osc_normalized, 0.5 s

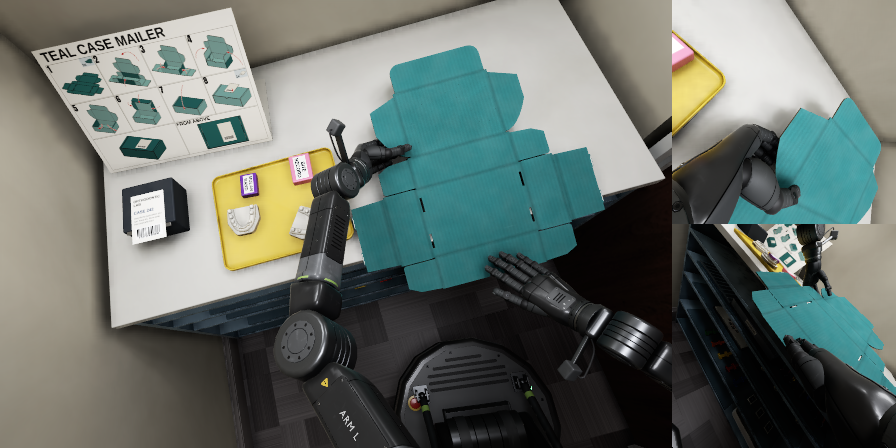R 311 -37 815, 13 8 -99, 83 55 15, 29, tips 55 104 74, 27 144 97, 5 153 102, -17 145 97, -39 121 88. L 669 166 921, 23 -94 -26, -63 -34 70, 44, tips 15 -18 124, 21 -76 125, 4 -77 125, -12 -77 121, -27 -79 109. Base. Camera 235 286 1704, 33 5 -94, -13 -99 -10

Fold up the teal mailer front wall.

[0.278, 0.023, 0.206, 0.071, -0.082, 0.072, 0.39, 0.000, 0.000, 0.000, 0.000, 0.000, 0.000, 0.003, 0.013, -0.017, 0.000, 0.000, 0.000, 0.000, 0.000, 0.000, -0.003, -0.026, -0.001, 0.000, 0.000, 0.000, 0.08, 0.000, 0.000, 0.000, 0.000, 0.000, 0.000, 0.000, 0.000, 0.000, 0.000, 0.000, 0.000, 0.000, 0.000, 0.000, 0.000, 0.000, 0.000]
